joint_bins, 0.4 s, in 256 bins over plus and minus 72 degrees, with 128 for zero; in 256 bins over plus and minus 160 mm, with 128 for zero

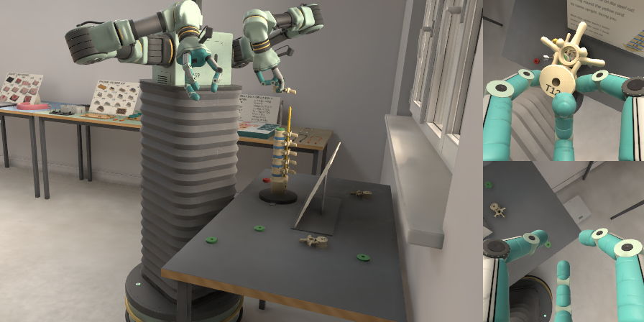R joints 87 59 -66 123 107 -122 -138, 528 -327 434, 58 -14 -81, -48 -85 -20, 44, tips 0 -30 147, 26 15 147, -26 15 147. L joints 113 13 -99 111 156 -131 -47, 400 85 412, 6 41 -91, 99 -16 -1, 34, tips 0 24 135, 25 -18 148, 18 11 95. Torso joints 446. Base. Camera 1397 -965 523, -71 65 -25, 66 75 5

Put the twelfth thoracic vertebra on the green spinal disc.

127 128 128 128 127 128 127 79 128 128 128 128 128 128 128 128 128 128 131 121 136 123 131 129 35 128 128 128 128 128 128 128 128 128 129 128 128 128
